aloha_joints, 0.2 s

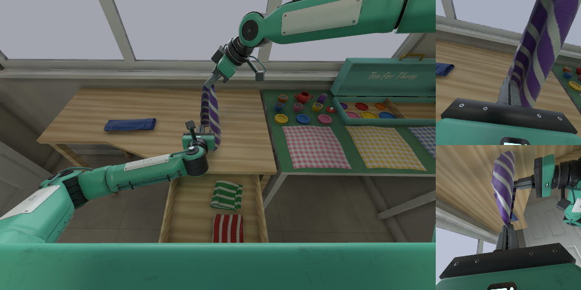R joints 119 23 -121 93 133 -36 153, 641 28 1068, 17 59 -79, -97 25 -2, 2. L joints 46 29 -77 115 -20 -82 81, 613 65 883, 95 -1 -31, -1 -100 1, 2. Torso joints 610. Base. Head 0 52. Camera 131 0 1394, 61 0 -79, 0 -100 0
[0.795, 0.508, -1.345, 2.015, -0.348, -1.423, 1.416, 0.02, 2.074, 0.399, -2.110, 1.631, 2.317, -0.622, 2.669, 0.02, 0.610, 0.000, 0.000, 0.000, -0.002, 0.907]

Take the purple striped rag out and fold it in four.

[0.795, 0.507, -1.345, 2.014, -0.349, -1.423, 1.416, 0.00, 2.074, 0.399, -2.110, 1.631, 2.317, -0.621, 2.670, 0.00, 0.610, 0.000, 0.000, 0.000, -0.002, 0.907]
